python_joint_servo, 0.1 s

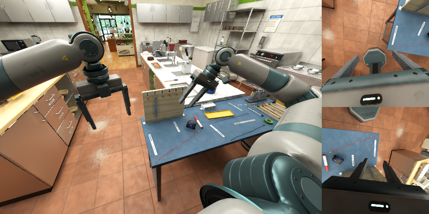R joints 115 93 -93 120 -66 84 -127, 444 -447 348, 27 41 -87, 33 81 49, 60. L joints 100 4 -75 93 -78 105 -88, 515 -91 373, 0 0 -100, 0 -100 0, 128. Torso joints 799. Base. Camera 126 -54 679, 65 -47 -59, -58 -81 0
right.servo_j([2.002, 1.631, -1.615, 2.086, -1.154, 1.460, -2.212])
right.gripper.move(0.060)
left.servo_j([1.753, 0.067, -1.305, 1.626, -1.369, 1.833, -1.532])
left.gripper.move(0.128)
torso.move(0.799)
base.move(0.000, 0.000, 0.000)

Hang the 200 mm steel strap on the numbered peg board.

right.servo_j([1.952, 1.682, -1.667, 2.093, -1.137, 1.242, -2.133])
